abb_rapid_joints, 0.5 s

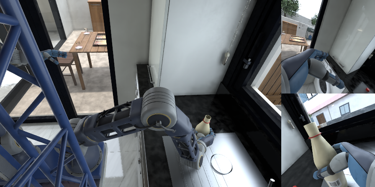R joints 100 51 3 106 117 60 -82, 304 -715 136, 94 -8 -34, -9 -100 0, 75, tips 13 -4 105, 18 83 106, 3 84 105, -10 83 102. L joints 16 13 3 119 91 68 -53, 649 22 382, -13 -94 -32, -99 15 -3, 81, tips 13 10 103, 18 -89 104, 3 -89 105, -11 -90 102. Torso joints 645. Camera -169 -352 796, 76 -7 -64, -7 -100 2
T_ROB_R: MoveAbsJ [100.4,50.7,2.6,106.1,116.6,60.2,-81.9], vmax, fine, tool0;
T_ROB_R: g_MoveTo 75.2;
T_ROB_R: Set_thumb [12.7,-4.3,104.6];
T_ROB_R: Set_index [17.6,82.7,105.5];
T_ROB_R: Set_middle [3.4,84.3,105.2];
T_ROB_R: Set_ring [-10.4,82.9,102.2];
T_ROB_L: MoveAbsJ [15.9,12.8,3.5,119.0,90.8,67.6,-53.0], vmax, fine, tool0;
T_ROB_L: g_MoveTo 80.6;
T_ROB_L: Set_thumb [12.6,10.3,103.3];
T_ROB_L: Set_index [17.8,-89.0,104.3];
T_ROB_L: Set_middle [3.3,-89.5,105.3];
T_ROB_L: Set_ring [-10.6,-90.1,102.1];
Set_torso [645.3];

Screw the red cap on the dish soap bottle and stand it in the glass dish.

T_ROB_R: MoveAbsJ [100.4,50.7,2.6,106.0,116.7,60.2,-81.9], vmax, fine, tool0;
T_ROB_R: g_MoveTo 45.0;
T_ROB_R: Set_thumb [13.8,31.2,102.8];
T_ROB_R: Set_index [17.6,62.2,105.8];
T_ROB_R: Set_middle [3.4,72.2,105.2];
T_ROB_R: Set_ring [-10.4,76.6,102.2];
